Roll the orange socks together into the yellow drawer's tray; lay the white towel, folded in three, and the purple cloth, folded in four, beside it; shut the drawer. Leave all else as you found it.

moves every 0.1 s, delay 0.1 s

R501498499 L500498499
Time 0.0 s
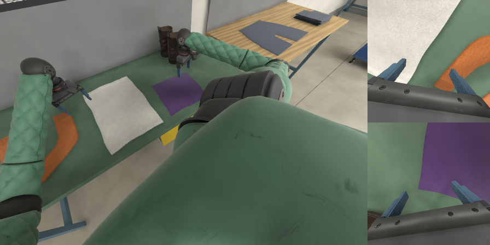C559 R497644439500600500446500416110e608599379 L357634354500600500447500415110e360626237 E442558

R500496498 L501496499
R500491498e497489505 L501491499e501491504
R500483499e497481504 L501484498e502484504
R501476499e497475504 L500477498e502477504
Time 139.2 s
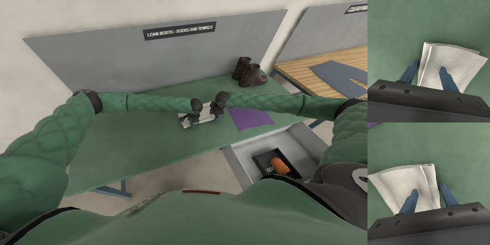C555 R549681389494599516532517407055e657590320 L508681375494599516469483593056e389599345 E492554

R499502499501500500460 L499501499500500500460
R499500498500500500490
R500502497500500500492 L499499498500500500490
R500502497500500500492 L499501497500500500491
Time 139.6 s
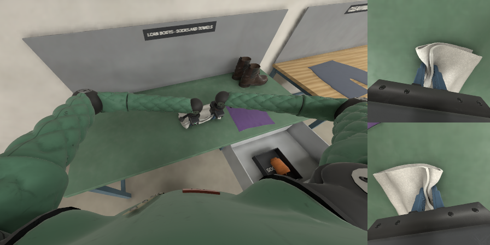C555 R548681389494598517532518407022e657591320 L508681375494598517469482593018e389599345 E492554

R500501498500500500490 L499501498500500500491
R500502498499500499493 L499501499499500500490
R500502498499500499494 L499501498499500500493
R500501499499500500492 L499501498499500500492
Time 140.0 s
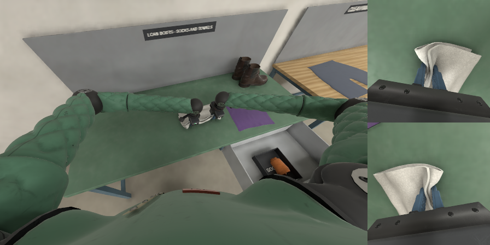C555 R548681389494598517532518407016e657591320 L508681375494598517469482593017e389599345 E492554

R500502499499500500493 L499501498500500500492
R500502498499500500495 L499501498500500499493
R500502498500500499494 L499502498499500499493
R500502498500500499495 L499502498499500500494
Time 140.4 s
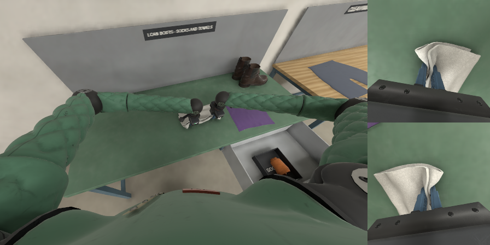C555 R548681389494598517532518407010e657591320 L508681375495598517469482593012e389599345 E492554

L499502498499500500494
R500502499499500500500
hold
hold
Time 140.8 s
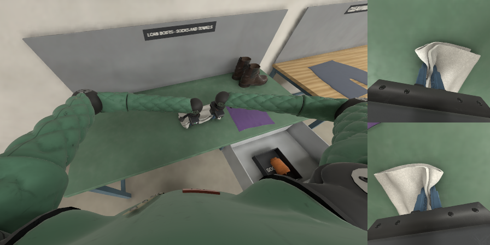C555 R548681389494598517532518407010e657591320 L508681375495598517468482593011e389599345 E492554

R500500499 L499500498
R499489500 L498489500
R499479502 L498479501
R499481502 L498482501500500500495
L499491499500500500495
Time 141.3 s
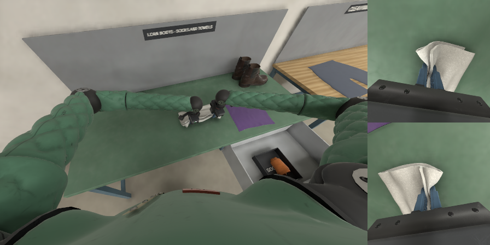C555 R548677389494598516532518407010e657589320 L507677375495599516469483593010e388597345 E492554

L499497498500500500495
R499497498
hold
R499498499
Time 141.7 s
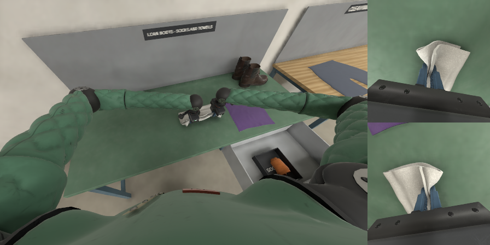C555 R548675389494598516532517407010e658588320 L507675375495599516468483593009e388597345 E492554

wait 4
R500498498 L500498498
L500498497
R500498498
hold
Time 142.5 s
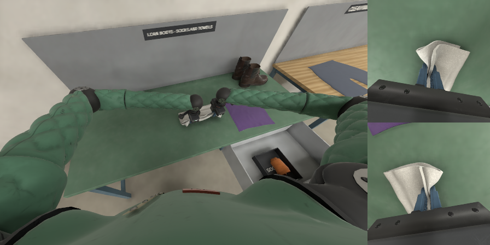C555 R548675389494598516532517407010e658588319 L507675375495599516468483593009e388597345 E492554

hold
R497483506 L497483506
R495467512 L495467512e499481506
R494459514 L494459514
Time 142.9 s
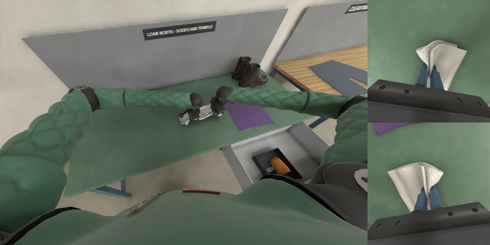C555 R548671391494598517532518407010e658588320 L507670376495599516468483593009e387596346 E492554

R494460513 L495460513
R496458510 L496458510
R498456506 L498456506
R501454500e501484504 L500454500e501477506
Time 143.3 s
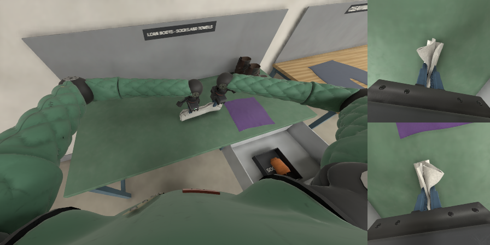C555 R546654395494598516532517407010e657583322 L505654381495599516468483593009e385586347 E492554

R503455494e504483501 L503456494e505476507
R506461486e507485495 L506460486e505483506
R509468478 L509468478e507489505
R512477470 L512479469
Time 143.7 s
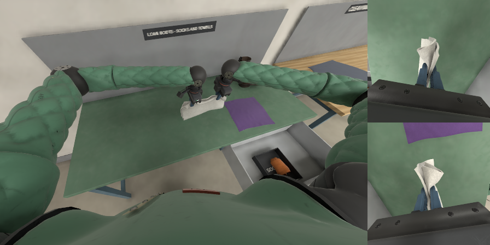C555 R548637392494598517532518407010e660575321 L507637378495599516468483593009e385576350 E492554

R515486462 L515486463
R516493458 L517492457
R517494455 L518494455
R517495455 L517496455
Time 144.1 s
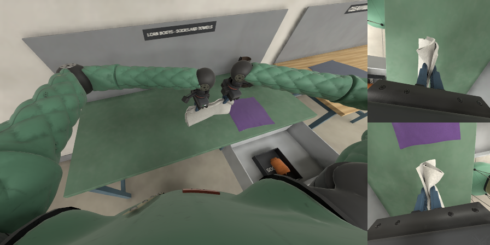C555 R555632377494598517532518407010e668571310 L514632362495598517468483593009e390575352 E492554

R516495458 L516496458
R510497472 L510497472
hold
hold
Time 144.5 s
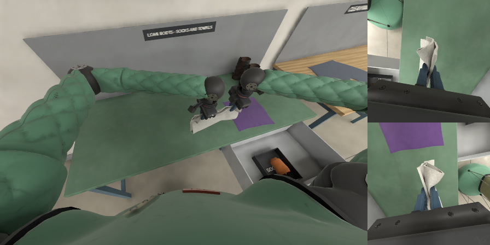C555 R560631364494598517532518407010e675567299 L519631349495598517468483593009e397578355 E492554

hold
hold
hold
R500497497 L500498496
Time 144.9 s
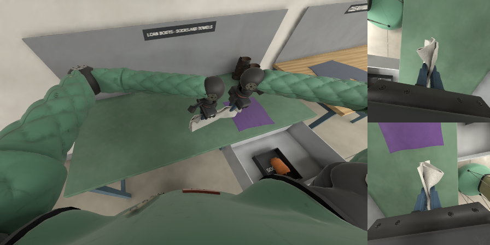C555 R560631363494599516532517407010e675567298 L519631349495599516468483593009e397578354 E492554

R500497497 L500498497e503498501
L499498498
L499498499
hold
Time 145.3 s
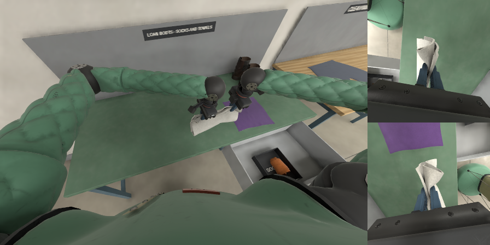C555 R560631363494598516532517407010e675567298 L519631349495599516468483593009e397577354 E492554

hold
hold
hold
hold
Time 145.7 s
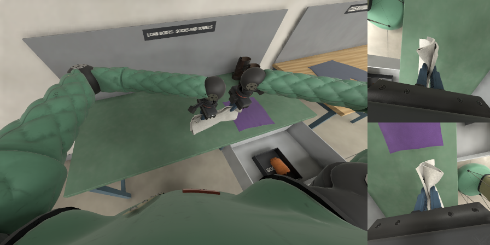C555 R560631363494598516532517407010e675567298 L519631349495599516468483593009e397577354 E492554

B500500497
B501499490
B503496479
B504494467
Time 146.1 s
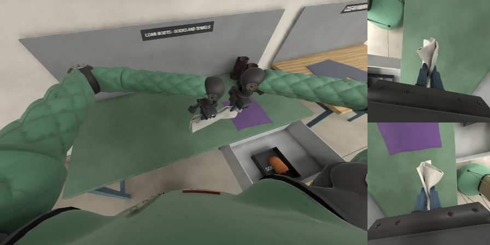C555 R560631363494598516532517407010e675567299 L520631349495599516468483593009e397577353 E492554

B506492455
L501499499500501501500 B507491445
B507489437
R498498498500501500500 L498498498 B508488428
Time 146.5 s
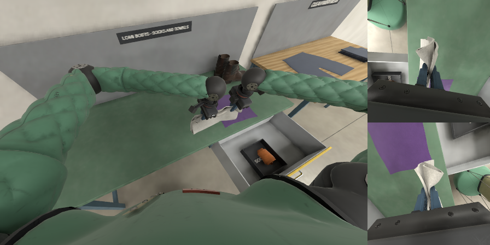C555 R561631363494599516532517407010e673567301 L520631349494599516469483593009e394577351 E492554

B509487424
B509486419
R499498499 B509485417
B510486418
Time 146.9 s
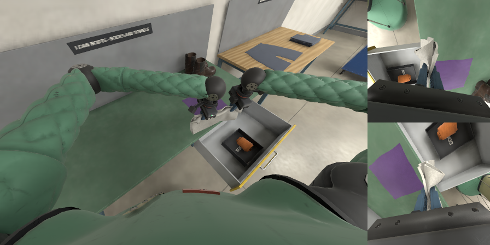C555 R560631363494599516532517407009e673567302 L519631349494599516469483593009e394577351 E492554

B510486418
B509487423
B508487427
B507489437
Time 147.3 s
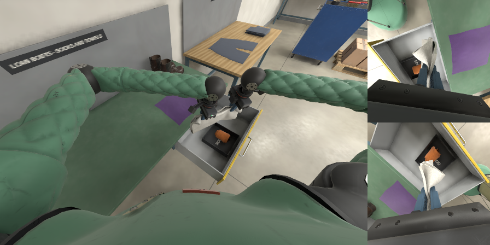C555 R560631363494599516532517407009e672567301 L519631349494599516469483593009e393577351 E492554

B506490445
B506492453
B504494465
B503496477
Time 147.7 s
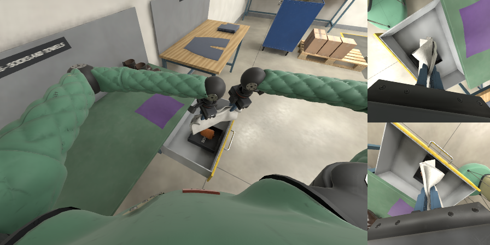C555 R559631363494598516532517407009e673567300 L519631349494599516469483593009e394577353 E492554

B501498489
hold
hold
hold
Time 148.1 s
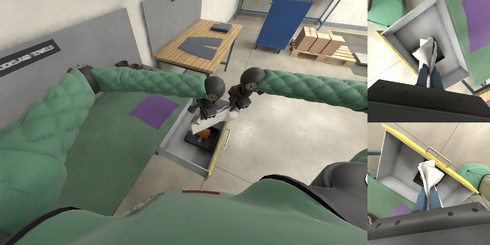C555 R560631363494599516532517407009e675567298 L519631349494599516469483593009e397577354 E492554

R501499499500501500500
hold
hold
hold
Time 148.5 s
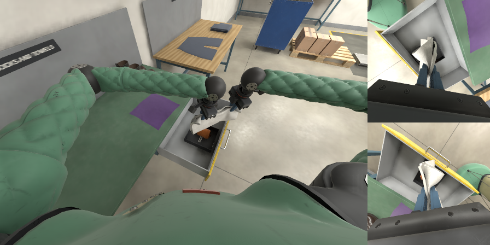C555 R560631363494599516532517407009e675567298 L519631349494599516469483593009e397577354 E492554

hold
hold
hold
hold
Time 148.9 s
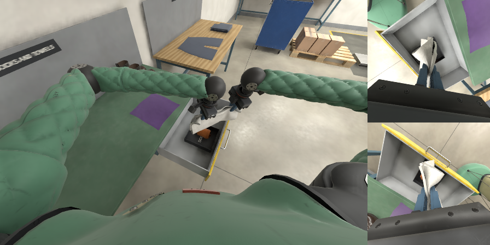C555 R560631363494599516532517407009e675567298 L519631349494599516469483593009e397577354 E492554

hold
hold
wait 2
R503503512501505499500 L503503519501505501500
R506507526502509498500 L507508539503510502500
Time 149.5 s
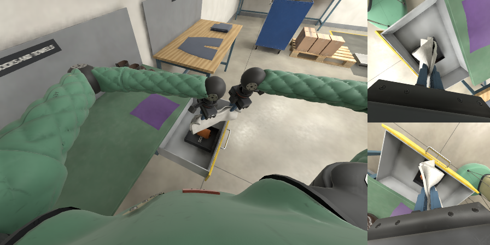C555 R560631363494599516532517407009e675567298 L519631349494599516469483593009e397577354 E492554

R508510534503511498500 L509510550503512502500
R508510534504511498500 L509510549504512502500
R507510532504512498500 L509509549504512502500
R507509531504512498500 L508509548504512502500e513495504
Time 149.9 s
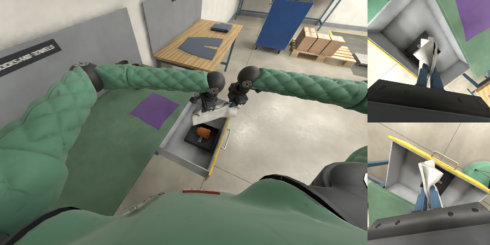C555 R564635376499598520519519404009e672570302 L523635367494598520483479596009e400575355 E492554

R508508531503511498500 L508508547504511502500e514495504
R508508531503511498500 L509508547505511502500e516497504
R508509532504511498500 L509509549505512502500e518499504
R507510532504511498500 L509510549504512502500e519499504
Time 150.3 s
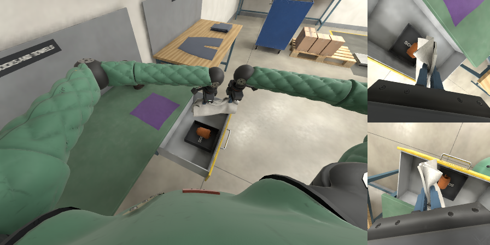C555 R567640389506597523504523403009e669573308 L527640387494596526499474597009e405573357 E492554

R508509532504512498500 L510509549504512502500e522500504
R507508531503511498500 L509508548504512501500e523501504
R508508532503511498500 L509508549504512502500
R507509532504511498500e484508520 L509508549505512502500
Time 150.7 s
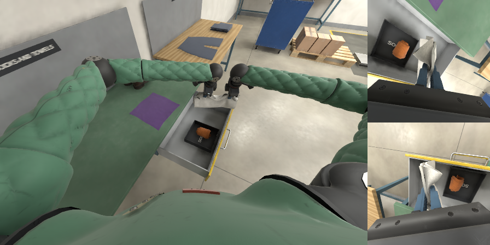C555 R571645403512596526490527404009e665576313 L531645408496595530515470594009e412571358 E492554

R508509532504512498500 L510509549505512502500
R508508531504511498500 L509509548504512502500
R508510531503511498500 L509510548504512502500
R507511530503511497500 L509510546504512502500e535510500
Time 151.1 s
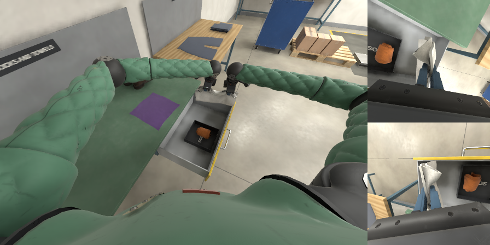C555 R574649416519594528476532408009e659579320 L535649428498594535531467589009e422573358 E492554

R506515526503509498500 L508515539504510501500e536512500
R505520522503508498500 L506520534504508501500
R505528516503506499500 L505529525503507501500
R503533511502504499500 L504534517502505501500
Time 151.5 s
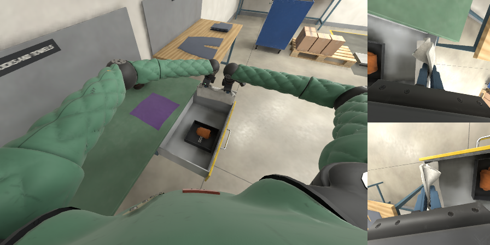C555 R578657428525593527465535413009e653583325 L539657446501592539544464582009e433576358 E492554

R502541506 L502542510
R500544503501501500500e485520508 L502545504e530531490
R500549501e485521507 L500549501501501500500e531533489
R501549501e484522507 L501548500e532534487
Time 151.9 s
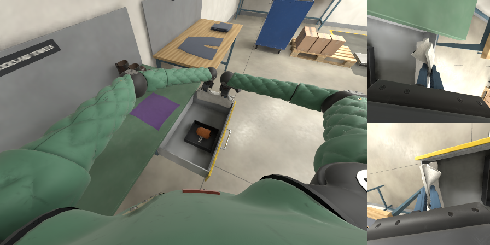C555 R579674432527592528463537415009e649590328 L540674451502592540547464580009e441586356 E492554

R500547501 L500548500e535535485
R500545500 L500545499
R499539498 L499538498
R498531496 L498531495
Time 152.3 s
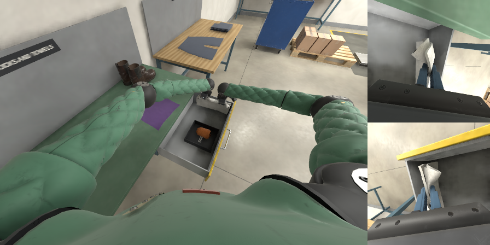C555 R579695433527592528463537415009e644598329 L541695452502592540548464580009e449598351 E492554

R496525492 L496526491
R494521488 L493521488
R491518482 L490517482
R489516478 L488515478e493511496
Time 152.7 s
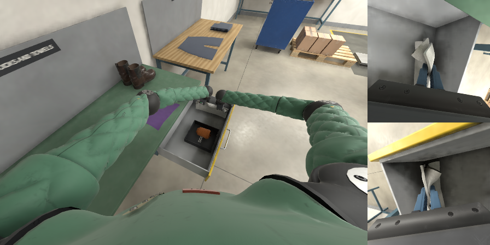C555 R578707430527592528463537415009e641604329 L539707450502591540548463580009e451605348 E492554

R488513477 L488514476e491509497
R489514476 L488513476
R489514477 L489513476
R488514476e494510499 L488514475
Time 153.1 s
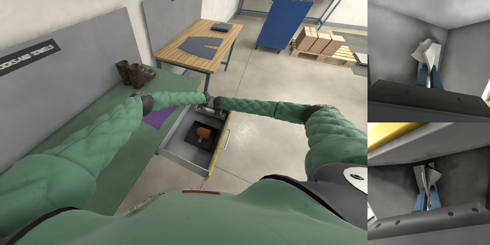C555 R574714421527592528463537415009e642608327 L535714441503591541548463580009e443607348 E492554

R488514475e493509501 L488515475
R489512478e494509500 L488513478
R493507486e494509500 L493507486
R497501495
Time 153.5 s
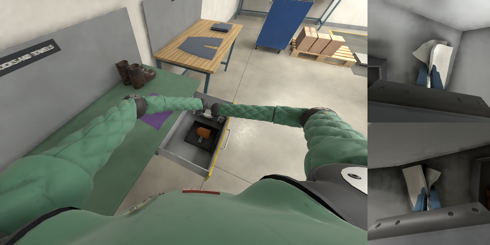C555 R569720412527592528463537415009e641611325 L530721431503591541548463580009e434610347 E492554

L500498498
hold
R499498499
hold
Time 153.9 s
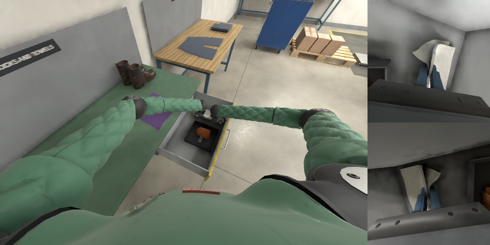C555 R568721411527592528463537415009e641611325 L530721430502591540548463580009e434611347 E492554

L499497500
hold
R499498500
hold
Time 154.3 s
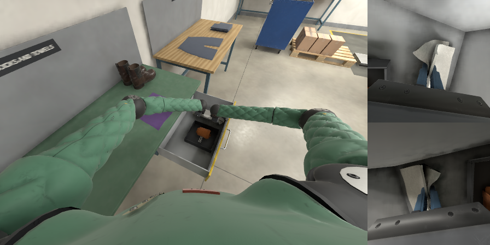C555 R568721411527592528463537415009e641611325 L530721430502591540548463580009e434611347 E492554

hold
L499498499
R499498499500500500525 L499498499501500500525
hold
L499498499500500500500
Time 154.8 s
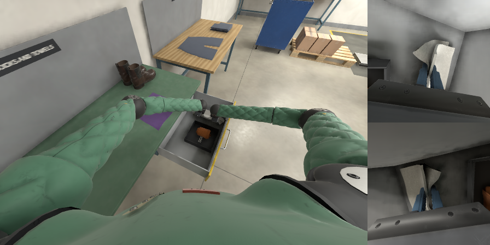C555 R568721411527592528463537415025e641611325 L530721431502591541547463580009e434611347 E492554

hold
hold
hold
hold
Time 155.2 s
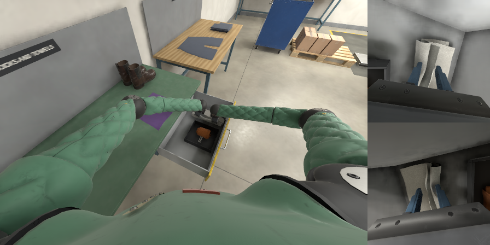C555 R568721411527592528463537415034e641611325 L530721431502591541548463580034e434611347 E492554

hold
R497496494 L497496493
R493491485 L493491485
R491483480 L490483481
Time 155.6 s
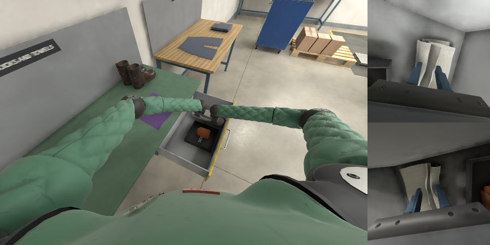C555 R567721410527592528463537415034e641611325 L529721429502591541548463580034e433611347 E492554

R491473482 L489473483
R492462489 L492462488e484481507
R494452495 L495452494e487475509
R496444499 L496444499e488471510
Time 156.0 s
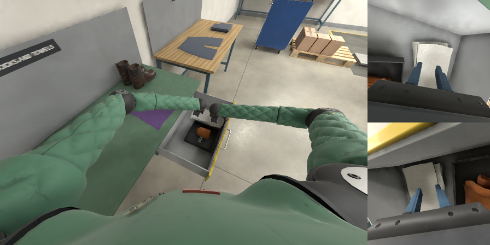C555 R564708404527592528463537415034e645608323 L526708423502591541548463580034e423605350 E492554

R497443500 L496443499e489472509
R496443500 L496443499e488472507
R496441499 L496441499e490471507
R493445499 L493444500e491473506
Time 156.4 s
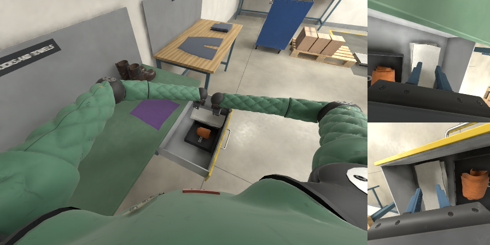C555 R563685404527592528463537415034e650599323 L524685423503591541548463580034e414591354 E492554

R490451501499501500500 L488449502499500500500e488474504
R482462503498501501500 L480461506497500500500
R473472506497501503500 L470473510496501501500
R466483507496502504500 L460484514494501501500
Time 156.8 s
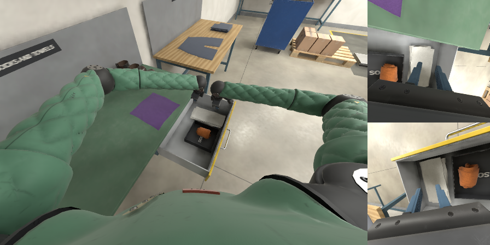C555 R557667405526593527461535415034e650593326 L518667426502592539548465581034e407579356 E492554

R459493509495502504500e470508527 L451493517493501501500
R454499510495502505500 L446499519492501501500
R452501511495502505500 L444502520492501501500
R452501511495502506500 L444502520492501501500e483502494
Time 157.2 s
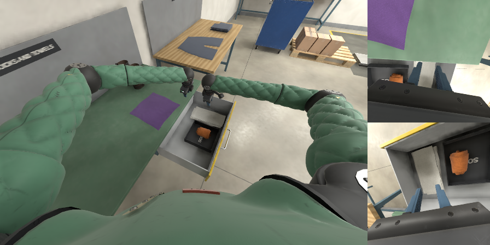C555 R541665409520596519457526414034e641595335 L499665433501596529550474583034e396576353 E492554

R452502510494502506500 L444501520492501501500e487503495
R454502510495502506500 L445501519492501501500e491505496
R453501510495502505500 L445502518492501501500e493507496
R452501511495502505500 L444502519492501501500e496507497
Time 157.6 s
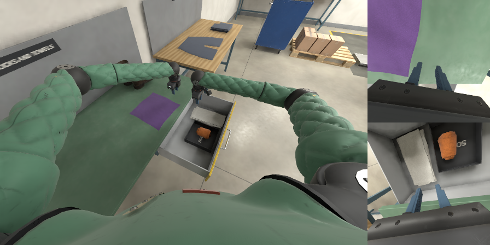C555 R522667414512599511452515413034e626600344 L476667442500598517551485584034e387576350 E492554

R452501511495502506500 L444501520492501501500e500509498
R453502510495502506500 L444501520492501501500e505507501
R452501510495502506500 L444501520492501501500
R453501510495503506500 L446501519493501502500
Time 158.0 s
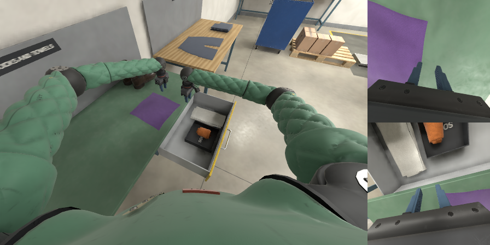C555 R502668419505600502449504414034e610605352 L453668451499600505553496585034e383576348 E492554

R452501511494503506500 L444501519493501502500
R462501508496502504500 L456500514494500501500
R480499503 L478500506
R495498500500500501500
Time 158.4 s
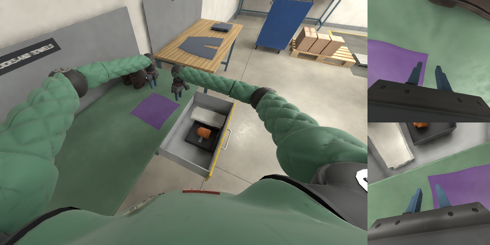C555 R486669423498600495446495416034e595608357 L434669458498600495553505584034e384578347 E492554

L502497498
hold
hold
hold
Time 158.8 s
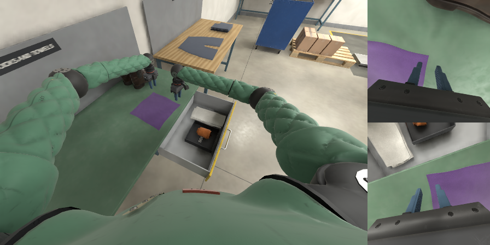C555 R485668424497600495446494416034e593609357 L433668458498600496553505584034e384578348 E492554

R501500500e494498503 L501500500
Re494498502
L501499499
hold
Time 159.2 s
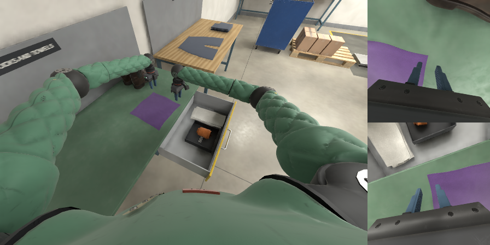C555 R485669424497600495446494416034e594608357 L434669458498600496553505584034e385578348 E492554

hold
R499510494 L498509493
R497520490 L497519488
R496525490 L496524487500501500500e509517500
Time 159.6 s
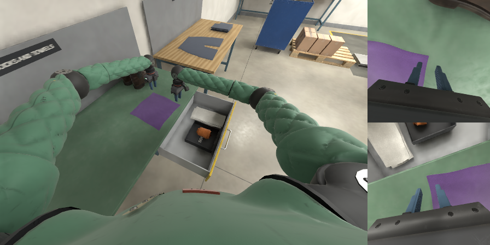C555 R485672423497600495446494416034e594609357 L433672457497600496553505584034e384579348 E492554

R497522493 L497521491e513515502
R499519495 L498519495
R499515497 L500516496
R499509498 L500509498
